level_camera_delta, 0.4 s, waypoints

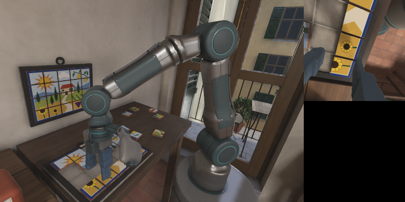R -111 407 383, 11 99 -9, 83 -14 -53, 61. Base. Camera 1332, 4 35 94, 99 -10 0

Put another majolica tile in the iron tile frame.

R542502643502499500500 B500500500
